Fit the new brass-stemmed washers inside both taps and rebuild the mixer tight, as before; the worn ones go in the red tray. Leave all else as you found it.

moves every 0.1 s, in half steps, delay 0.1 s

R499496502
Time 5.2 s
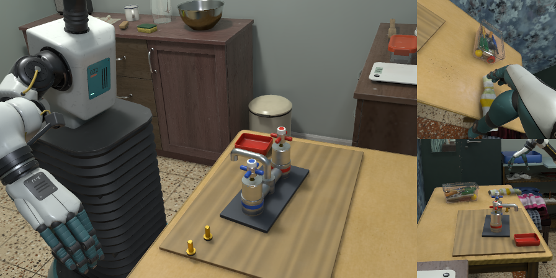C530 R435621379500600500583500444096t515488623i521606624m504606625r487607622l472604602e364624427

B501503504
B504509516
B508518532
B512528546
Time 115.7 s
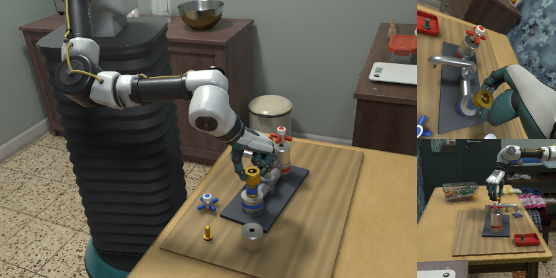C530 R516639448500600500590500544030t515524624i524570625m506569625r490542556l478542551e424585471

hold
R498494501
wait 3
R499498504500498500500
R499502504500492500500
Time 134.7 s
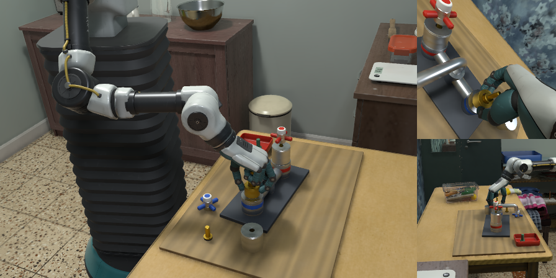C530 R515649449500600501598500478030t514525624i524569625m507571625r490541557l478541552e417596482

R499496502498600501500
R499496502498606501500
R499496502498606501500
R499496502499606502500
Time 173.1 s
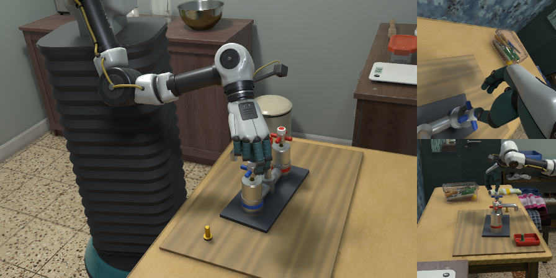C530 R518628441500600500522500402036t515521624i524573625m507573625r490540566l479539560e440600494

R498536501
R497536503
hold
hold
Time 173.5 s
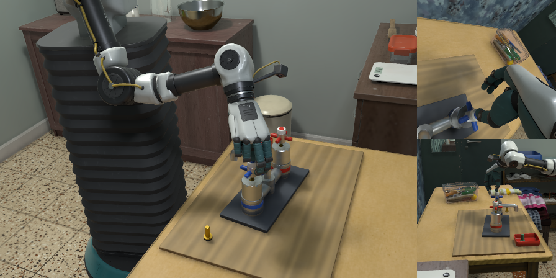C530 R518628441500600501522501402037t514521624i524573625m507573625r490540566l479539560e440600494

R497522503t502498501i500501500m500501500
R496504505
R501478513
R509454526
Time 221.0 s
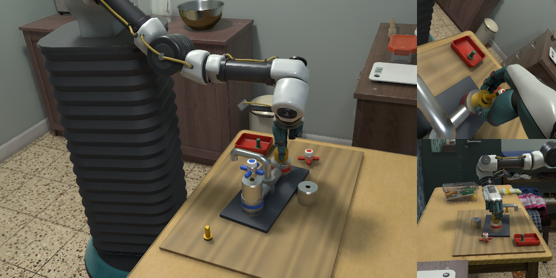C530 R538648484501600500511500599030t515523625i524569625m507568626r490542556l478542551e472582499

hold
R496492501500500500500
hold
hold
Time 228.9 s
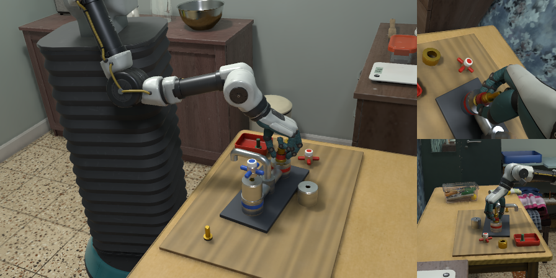C530 R538650484499600499600501498019t515529624i524563625m507564625r490540563l479539557e440607510

R499466502r500500497l500500498
R497458503r500500497l500500498
R486456511
R471464521500502500500r500501498l500501498
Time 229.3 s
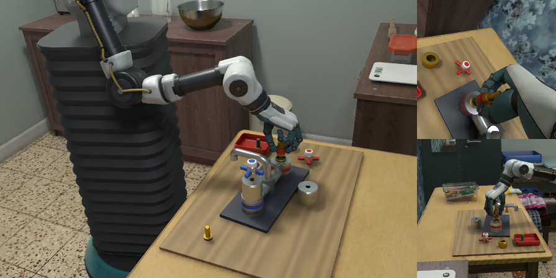C530 R538644484500600499600500498019t515529624i524563625m506564625r490540559l479539554e440607510

R448492537
R429524550500502500500
R422546554502502501500r499501499l500501499
R424552553502504501500
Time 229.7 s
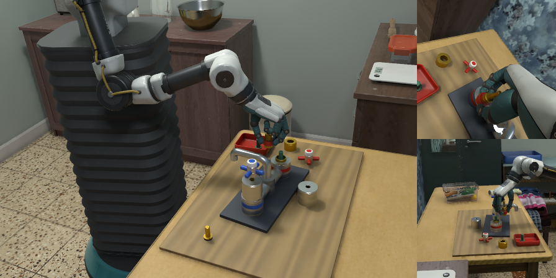C530 R528643490500600499600500497019t515529624i524563625m506564625r490541558l479540552e430610513

R435558546
R451558534500502500500r500501499l500501499
R471552521499502502500
R486542511
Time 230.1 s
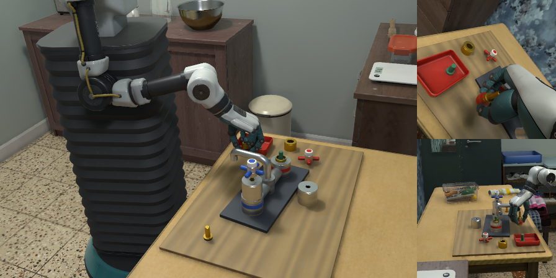C530 R515655499500600500600500495019t515529624i524563625m506564625r490541557l478541551e415613523

R496530505
R499520502
R501512502
R501506502
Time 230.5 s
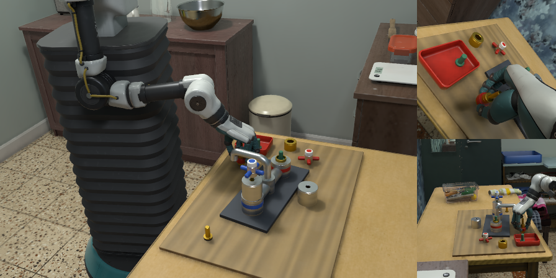C530 R513663501499600500600501494019t515529624i524563625m506564625r490542556l478542551e414613525

hold
hold
hold
hold
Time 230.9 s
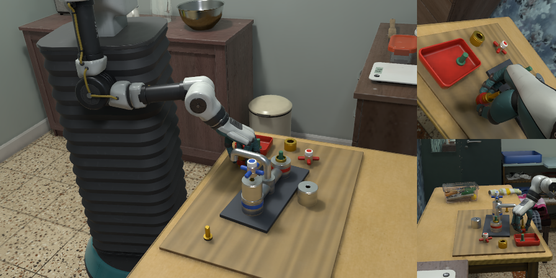C530 R513664501499600500600501494019t515529624i524562625m506564625r490542556l478542551e414613525

R502500501
hold
hold
R499500502
hold
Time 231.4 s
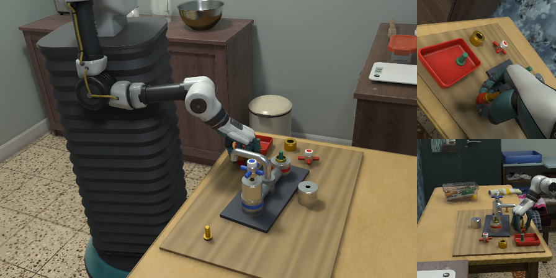C530 R513664501499600500600501494019t515529624i523562625m506563625r490542556l478542551e414613525

Rt500510497r500501499
Rt500508498i500496499m500496499r500501500
Rt500503500i500499500m500499500
R501498502t500499500i500501500m500501500r500499500
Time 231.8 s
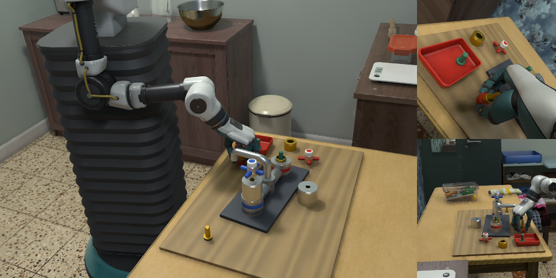C530 R513664501499600500600501494019t515529624i524562625m506563625r490543556l478542551e414613525

R501496502t500497500i500504500m500503500
R500494500t500495500i500505500m500505500
R500482500t500493500i500509500m500508500r500500503l500499504
R499466502t500495500r500499504l500499503
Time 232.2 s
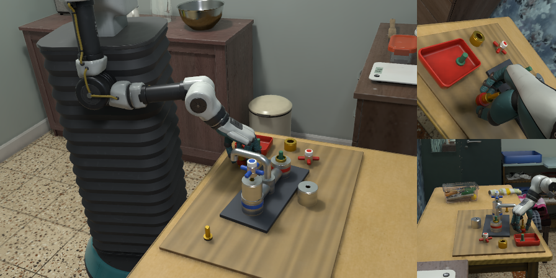C530 R513663500499600500600501494028t515524624i524567625m506568625r490542556l478542551e414613525

R501440502499502498500t500498500r500499507l501498505
R502416501498506499500l500500503
R510400495500508500500r500500504l500500503
R525396486502510501500l500500502
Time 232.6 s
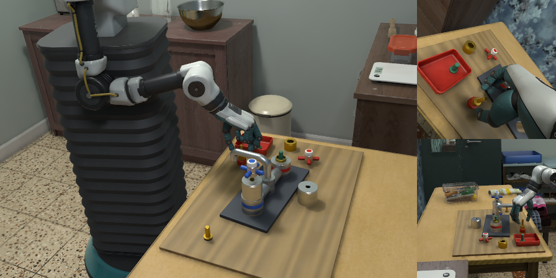C530 R513650500500600499600500492037t515521624i524573625m506573625r490541563l478540556e414613525

R551424469500510500500r500500502
R577452451500510500500m501500500l500500501
R585480443499510502500l501500501
R583490443499512502500r500500501
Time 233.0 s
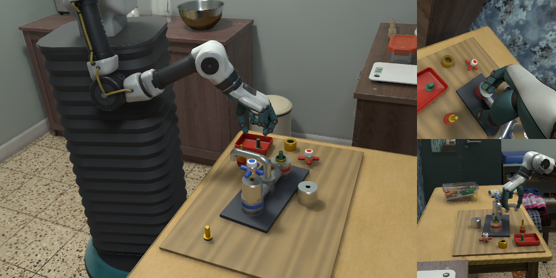C530 R525636492500600500599500485037t515521624i524573625m506573625r490541565l478540558e426612518

R565496456
R546496470499506498500l500499501
R522498488
R507496498
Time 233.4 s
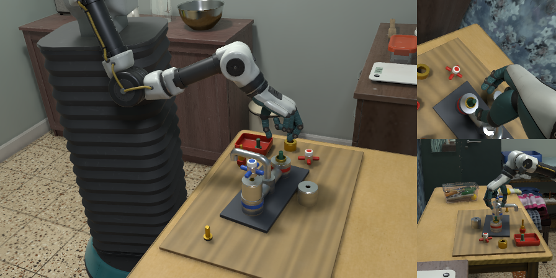C530 R537636484499600500598501479037t515521624i524573625m507573625r490540566l479539559e440607513

hold
R498498501500500500500
hold
hold
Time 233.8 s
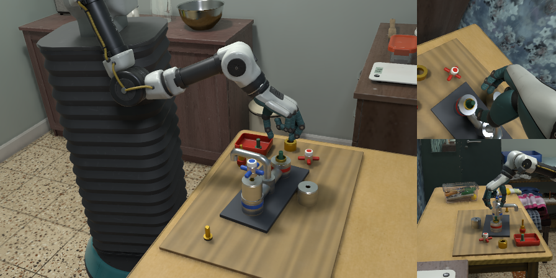C530 R538636484499600500598501479037t515521624i524573625m507573625r490540566l479539559e441607513

R499496504
R499498504t500505500i500495500m500495500
R499512502
R499530502t500505500i500495500m500495500
R499546502t500501500i500499500m500499500
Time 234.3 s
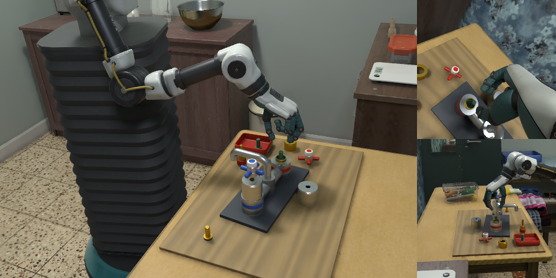C530 R538638484499600500598501479028t515525624i524568625m507569625r490540566l479539559e441607513

R499552502t500505499i500497499m499497499r500500499l500500499
R499542502t500501500i500499500m500499500r500499500l501500500
R499528502t500505499i500497499m500497499r500500499l500500499
R499512502t500498500i500501500m500501500r500500501l500500501
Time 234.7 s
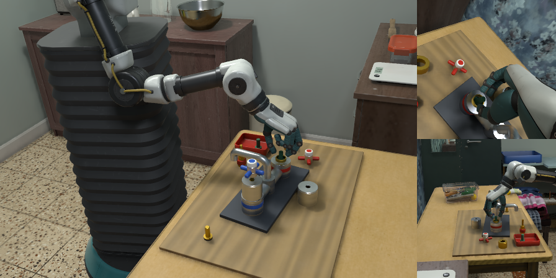C530 R538648484499600500598501479023t515528624i524566625m506566625r490540566l479539559e440608514

Rt500503500i500499500m500499500r500500499l500501500
Rt500498501i500502501m500501501r500500501l500500501
Rt500503500i500499500m500499500r500500499l501500500
Rt500498500i500500501r500500501
Ri500499500
Rt500498500
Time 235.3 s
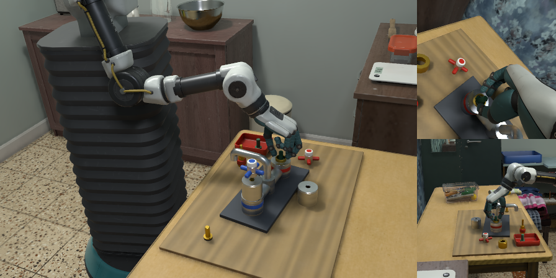C530 R538649484499600500598501479021t515529624i524566626m506565625r490540566l479539559e440608515

R498496501
Rm500501501
hold
R499496502
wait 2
Rt500504500i500495500m500494499
hold
Rt500504500i500495500m500495500
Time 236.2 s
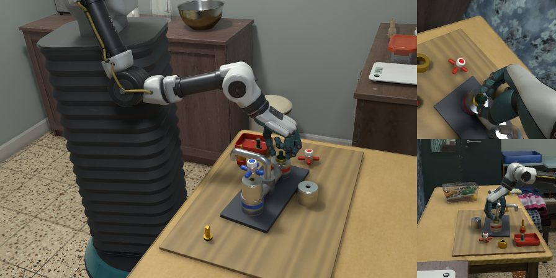C530 R538649484499600500598501479021t515529624i524564625m506565625r490540566l479539559e440608515

Rt500504500i500495500m500496500
Ri500495500m500496500
Rt500504500i500494500m500495500
Rt500504500i500494500m500495500
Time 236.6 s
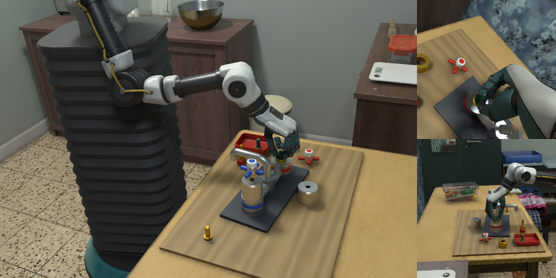C530 R538649484499600500598501479009t515534624i524557626m506558625r490540566l479539559e440608515

Rt500499500m500495500
Rt500501500i499498499m500499500
Rt501507498i499497499m500499499r500500498l500500499
R499492502t501509498r500500497l500500498
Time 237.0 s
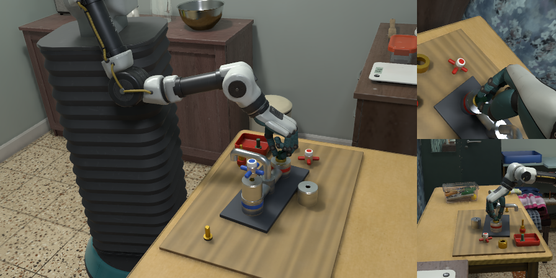C530 R538649484499600500598501479005t515533625i524553626m506554626r490540566l479539559e440608515

R499484502i499496499m500498499l500500497
R499476502i499495498m500497498r500500497
R497470503500498500500t500506498m499496498r500500497l500500498
R495468509500490500500r500500497l500501498
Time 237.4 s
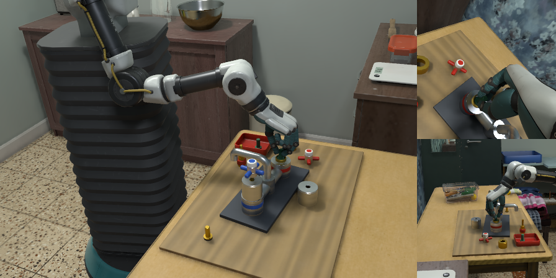C530 R538647484499600500598501479003t515536624i524554626m507555625r490540563l479539557e440608514

R490470520500480500500
R484480535500472500500
R478492548500468500500i499497499r499501499l500501499
R473500557500466500500
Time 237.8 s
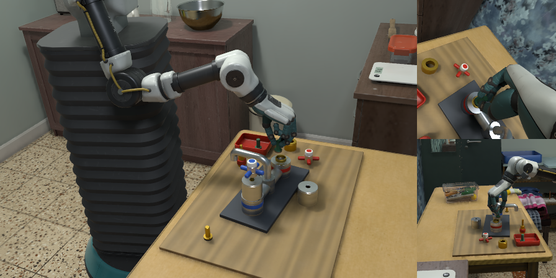C530 R536642487499600499600501491003t515536624i524553626m506555625r491540561l479540555e438608513

R471504563500464500500
R471506564500464500500t501506499r500501499
R471508564500462500500
R471508564502462501500
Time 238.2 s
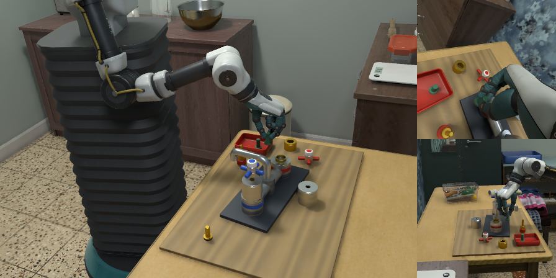C530 R530643499500600499599500516003t515536624i524553626m506555625r490541560l478541554e433610518

R470508562502464501500
R471508563500464500500
R473506559500464500500
R476504553500464500500
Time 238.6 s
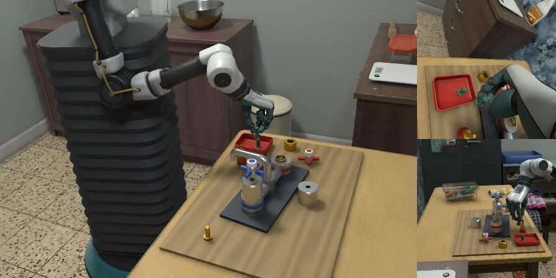C530 R524645512500600499591500542003t515536625i524553626m506555625r490541559l478541554e429612524

R479504544500466500500
R483504537502470501500
R488502528502478501500
R493500519500488500500
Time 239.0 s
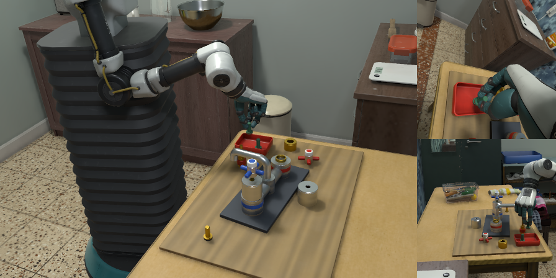C530 R520647522501600499578500563003t515536625i524553626m506555625r490541559l478541554e429612528

hold
R499498504499498502500
hold
R500496500500500500500
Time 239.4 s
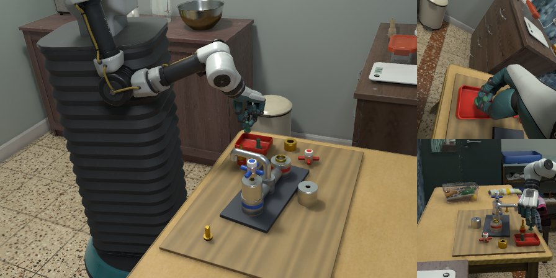C530 R519647524500600499574500568003t515536625i524553626m506555625r490541559l478541554e429613529

R499498502
R499510502
R499522502
R499534502
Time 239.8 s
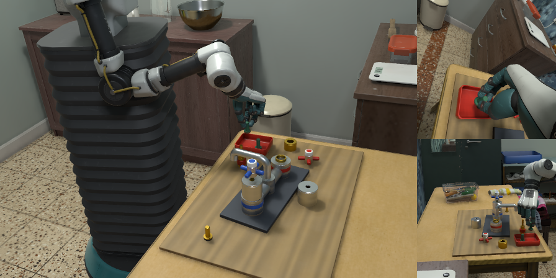C530 R519648524500600499574500568003t515536625i524553626m506555625r490541559l478541554e429613529

R499540502
R499538502
R499528502
R499518502
